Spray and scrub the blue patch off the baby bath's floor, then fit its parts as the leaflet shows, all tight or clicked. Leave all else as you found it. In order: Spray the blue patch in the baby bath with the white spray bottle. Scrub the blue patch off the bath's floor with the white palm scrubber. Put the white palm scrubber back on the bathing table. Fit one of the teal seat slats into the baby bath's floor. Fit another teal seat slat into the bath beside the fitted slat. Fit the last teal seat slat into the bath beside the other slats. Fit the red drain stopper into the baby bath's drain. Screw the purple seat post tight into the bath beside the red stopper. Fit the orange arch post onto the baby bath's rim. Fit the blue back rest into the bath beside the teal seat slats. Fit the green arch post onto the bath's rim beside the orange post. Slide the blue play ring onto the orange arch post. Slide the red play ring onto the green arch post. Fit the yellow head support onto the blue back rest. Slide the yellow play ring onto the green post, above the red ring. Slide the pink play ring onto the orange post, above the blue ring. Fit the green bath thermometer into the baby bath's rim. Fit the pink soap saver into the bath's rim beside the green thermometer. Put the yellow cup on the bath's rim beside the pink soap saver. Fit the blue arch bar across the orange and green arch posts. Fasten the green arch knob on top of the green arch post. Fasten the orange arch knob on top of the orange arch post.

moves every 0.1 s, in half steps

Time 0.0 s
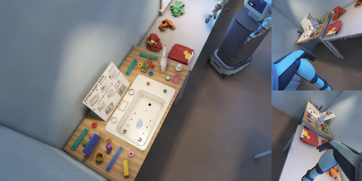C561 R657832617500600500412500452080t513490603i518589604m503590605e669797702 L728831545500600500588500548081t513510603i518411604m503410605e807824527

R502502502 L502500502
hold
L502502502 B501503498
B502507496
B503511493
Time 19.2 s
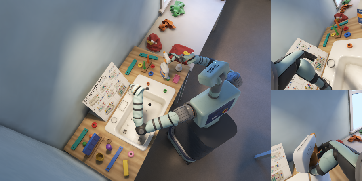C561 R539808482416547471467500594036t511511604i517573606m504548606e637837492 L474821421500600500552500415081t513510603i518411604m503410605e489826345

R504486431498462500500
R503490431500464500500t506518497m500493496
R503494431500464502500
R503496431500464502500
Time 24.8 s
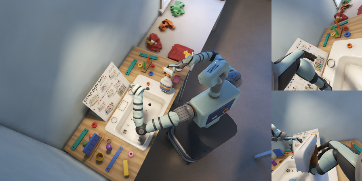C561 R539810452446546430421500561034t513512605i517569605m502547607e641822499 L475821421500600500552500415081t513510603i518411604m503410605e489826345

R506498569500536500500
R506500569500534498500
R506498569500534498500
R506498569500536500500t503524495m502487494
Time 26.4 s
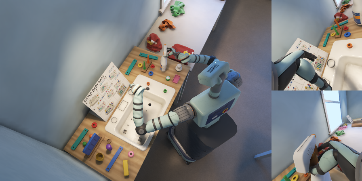C561 R539819511413547513515501599034t511511605i517570605m500547607e638834494 L475821421500600500552500415081t513510603i518411604m503410605e489826345

R502516509e483526482
Re493506494
R505500497
hold
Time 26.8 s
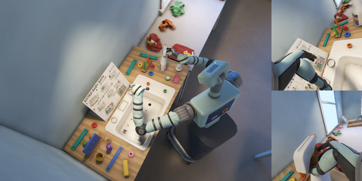C561 R539821513413547517519500598034t511511605i517570605m500547607e636838492 L475821421500600500552500415081t513510603i518411604m503410605e489826345

hold
hold
R503496497
R503496495i500491499m504485492
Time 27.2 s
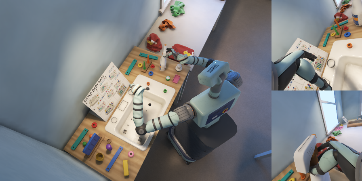C561 R538822513413547517519500598034t511511605i517570605m500547607e636838492 L475821421500600500552500415081t513510603i518411604m503410605e489826345

hold
hold
Rm498488494
R504498499
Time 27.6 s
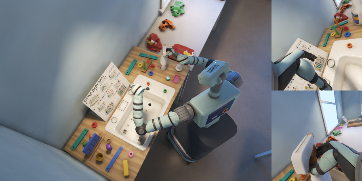C561 R538821512413547517519501598035t512511605i518570605m508547607e636838491 L475821421500600500552500415081t513510603i518411604m503410605e489826345

R504502499 L510486502t500495501i500505501m500506500
R504506499t504524495m498486493e497508493 L520464510t500489501i500511501m500511500
R506510499e498516489 L530444521500502500500i500512501m500512500
R506512499e498516489 L537426526502504500500t500491500i500508500m500507500
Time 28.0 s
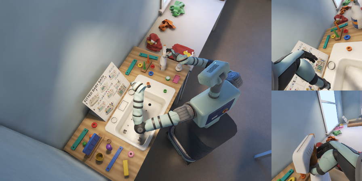C561 R538823512413547517519501598035t512511605i517570605m506547607e636840490 L478814424500600500552500414069t513502605i518421606m503420605e486817346

R504512501t502512499i500495500m498492497e496514491 L542416532502504500500t500484501i500509501m500505500
R504508499t499500500i499500500m499500500e494512491 L544412532500504500500t500498500i500501500m500502500
Rt498499500i500501500m500501500e494510491 L542412532500504500500t500491500i500505500m500504500e495414544
Rt498499500i500501500m501502500e495504495 L542412532502504500500t502472494i499519498m500511499e497428554
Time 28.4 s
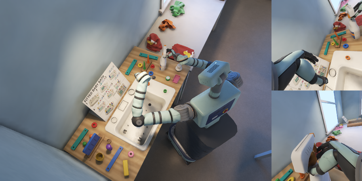C561 R539824513413547517519500598040t513508605i517574605m505548608e636843488 L487795431500600499549499413055t513493605i518426606m504424605e484796353

Rt498499500m501503500e496500499 L544414534t500498500i500500499m500502500e500436566
R502504498i500501500m501503499e493506494 L547416537502504498500t500508500e505440573
R502504498t500494499i500506500m500511498e493508492 L555422540502504500500t499518501e510442576
R502504498t500491499i500513499m499518498 L564430546502504500500
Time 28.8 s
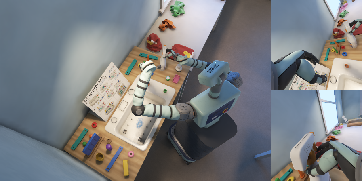C561 R538825513413547517519501598045t512507605i517577605m507552607e635845487 L497776439500600499547499412051t513491605i518428605m503427605e485782368

R504506499t501487500i501514499m500527499 L570444554502506500500
R504508499t501485498i501513496m500528499 L576460557
R503508497m499523499 L579474560502504500500
R502506498t500495499i500501500 L581486562502504500500
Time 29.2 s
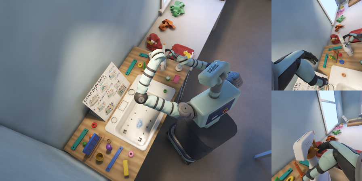C561 R539826513413547517519501598080t513492604i518592603m506580606e635846486 L510767451500600499545499411056t513495604i518427605m503426605e491771384

R502504498t500499500i500497502m498506500 L580496564502504500500
L580500564502504500500
R517500497i500496502 L580502564502504500500
R541500492t500501500m499500500 L580504564502504498500
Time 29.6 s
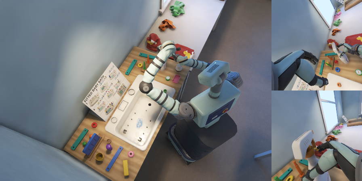C561 R540827512413547517519501598080t513490603i518590604m504589606e636847486 L530766467499600499542499409056t513495604i518427605m503426605e500765400

R557484490502496500500 L579512562502504498500e548500574
R562456495502486500500 L577524560502504500500e546512571
R553432501500476500500i500499500e545464536 L572540556502504500500e541524566
R536414506500468500500e535442544 L564558553502506498500
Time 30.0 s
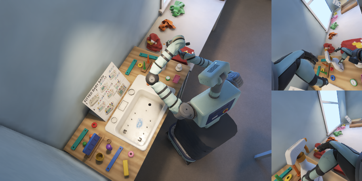C561 R552818511412547508509500600080t513491603i518589604m503589606e646845490 L547771481499600499539500408056t513495604i518427605m503426605e510766415

R525404509500466500500 L554572544
R520404510500466500500 L542584534502504500500
R521404509500466500500 L533590526502504500500
R521402509500466500500 L530594523500504498500e507568532
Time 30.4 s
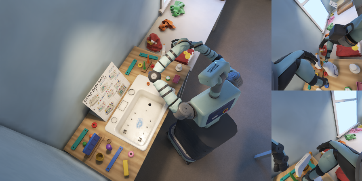C561 R557797513413547485483500599080t513491603i518588604m503589606e651830498 L557789490499600500536500407056t513495604i518427605m503426605e514777424

R523402509500466500500 L530594521500504498500e510572531
R523404509500466500500 L528594520500504500500e511570525
R530414513500466500500 L528596520
R542434515500466500500 L528596520502504500500
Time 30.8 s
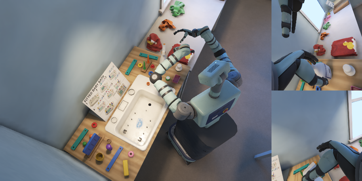C561 R563776516420548463458500591080t512491603i518588604m503589606e653815503 L564810496500600500534500406056t513495604i518427605m503426605e516792430

R560460523502466502500 L530596523
R577486531502466502500e526494503 L530596523500504500500
R585510535500466500500e529504500 L530596523500504500500
R581530532500466500500e529510498 L528594520500504500500
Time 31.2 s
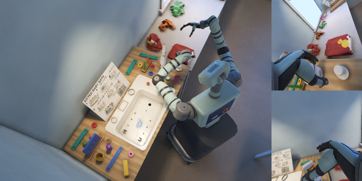C561 R579771522432547444436499577080t512491603i518588604m503589606e659813503 L570832502499600500531500405056t513495604i518427605m503426605e521807433

R570540525500470500500e525510499 L525586518
R557544520500474498500e519510498 L521576515502502498500
R536532514500480498500 L514552509502502498500
R514514503 L504522501
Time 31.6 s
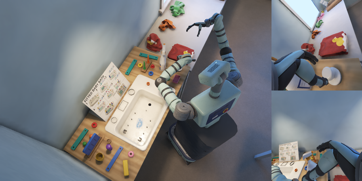C561 R593779527445547431422499562080t512491603i518588604m503589606e664815503 L575848506500600500529500404056t513495604i518427605m503426605e526817434

R501504496 L498504498
hold
hold
hold
hold
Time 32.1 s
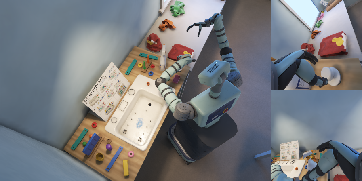C561 R593780527445547431421500562080t512491603i518588604m503589606e664815503 L575848506500600500529500404056t513495604i518427605m503426605e526817434

hold
L499500496
R497502495 L497500495
R497502495
hold
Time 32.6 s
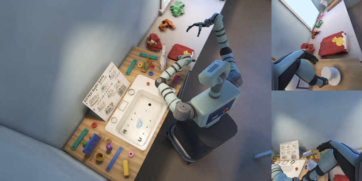C561 R593780527445547431421500562080t512491603i518588604m503589606e664815503 L575848506500600500529500404056t513495604i518427605m503426605e526817434

R499500496
hold
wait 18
L497522495
L495544495498502500500
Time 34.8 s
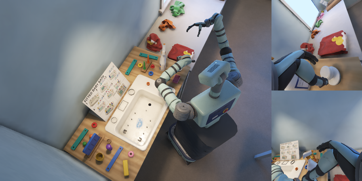C561 R593780527445547431421500562080t512491603i518588604m503589606e664815503 L575851505500600500529500404056t513495604i518427605m503426605e526818433

L495554495
L497558497500500500500t500496500i500504500m500503500
L498552498t500493500i500507500m500505500
L501540496m500505500
